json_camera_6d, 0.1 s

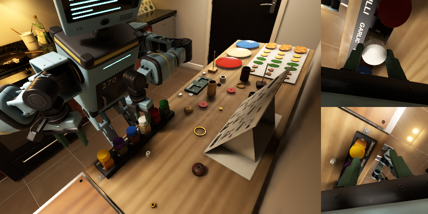R -292 123 591, 11 76 64, -99 9 7, 58. L -78 58 785, 10 77 63, 86 26 -45, 44. Base. Camera 1479, -10 -76 -64
{"right": {"position": [-0.292, 0.123, 0.591], "rotation": [0.004, 0.639, -0.769, -0.994, 0.086, 0.067], "gripper": 0.058}, "left": {"position": [-0.078, 0.058, 0.785], "rotation": [0.507, -0.584, 0.634, 0.856, 0.256, -0.449], "gripper": 0.044}, "base": [0.000, 0.000, 0.000]}

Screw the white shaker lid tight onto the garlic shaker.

{"right": {"position": [-0.292, 0.123, 0.591], "rotation": [0.004, 0.639, -0.769, -0.994, 0.086, 0.067], "gripper": 0.058}, "left": {"position": [-0.078, 0.058, 0.785], "rotation": [0.506, -0.591, 0.628, 0.856, 0.256, -0.449], "gripper": 0.054}, "base": [0.000, 0.000, 0.000]}
